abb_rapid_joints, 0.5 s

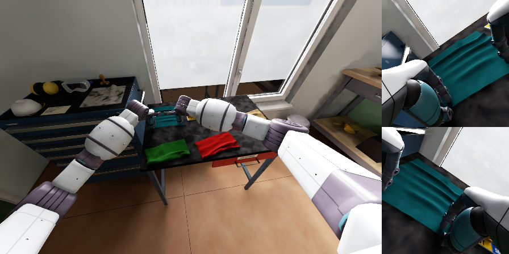R joints 85 29 -74 86 33 -68 60, 855 -50 821, 1 0 -100, 100 0 1, 8, tips 22 46 153, 30 76 155, 6 73 154. L joints 69 28 -46 88 25 -73 40, 855 134 821, 0 0 -100, -100 1 0, 11, tips 21 -43 153, 30 -75 155, 6 -73 154. Torso joints 465. Base. Head -10 45. Camera 203 -14 1427, 70 -12 -71, -17 -99 0
T_ROB_R: MoveAbsJ [85.4,28.5,-74.0,85.7,32.8,-67.9,60.2], vmax, fine, tool0;
T_ROB_R: g_MoveTo 7.9;
T_ROB_R: Set_thumb [21.6,46.1,152.7];
T_ROB_R: Set_index [30.0,76.2,155.1];
T_ROB_R: Set_middle [5.8,72.6,153.8];
T_ROB_L: MoveAbsJ [68.5,27.9,-46.2,87.7,25.4,-72.9,39.9], vmax, fine, tool0;
T_ROB_L: g_MoveTo 10.6;
T_ROB_L: Set_thumb [21.4,-42.7,153.0];
T_ROB_L: Set_index [30.3,-74.8,155.4];
T_ROB_L: Set_middle [6.3,-72.5,154.0];
Set_torso [465.1];
Set_base [0.0,0.0,0.0];
Set_head [-9.9,45.1];

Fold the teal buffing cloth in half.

T_ROB_R: MoveAbsJ [84.9,29.1,-73.9,87.2,32.8,-68.9,60.6], vmax, fine, tool0;
T_ROB_R: g_MoveTo 9.8;
T_ROB_R: Set_thumb [21.7,42.5,153.4];
T_ROB_R: Set_index [30.0,71.2,154.1];
T_ROB_R: Set_middle [5.8,73.7,154.8];
T_ROB_L: MoveAbsJ [67.8,28.4,-46.1,89.2,25.4,-73.8,40.3], vmax, fine, tool0;
T_ROB_L: g_MoveTo 10.2;
T_ROB_L: Set_thumb [21.4,-42.3,153.1];
T_ROB_L: Set_index [29.4,-71.5,153.9];
T_ROB_L: Set_middle [6.3,-73.6,154.0];
Set_base [0.1,-0.1,0.0];
Set_head [-9.8,45.0];
